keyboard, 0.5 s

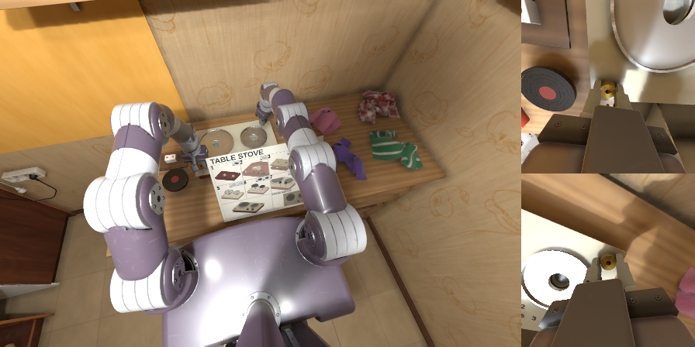R 19 753 706, -7 97 24, 68 -13 72, 30. L -260 758 444, 0 100 1, 99 0 10, 26. Base. Camera 831, 0 88 47, 100 0 0

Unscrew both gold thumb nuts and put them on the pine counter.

R> k1 e21 j6 z7 L> q60 x11
